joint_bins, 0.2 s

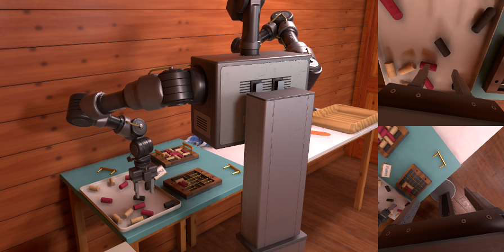R joints 120 26 -113 137 -65 12 -146, 380 -180 352, 0 0 -100, -27 -96 0, 110. L joints 71 45 -116 118 -59 -30 -15, 347 298 62, 0 0 -100, 12 -99 0, 55. Torso joints 914. Base. Camera -851 641 766, 86 -40 -32, -43 -90 -1

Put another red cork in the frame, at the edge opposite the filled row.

128 128 128 128 128 128 128 255 125 141 127 132 134 125 115 127 128 128 128 128
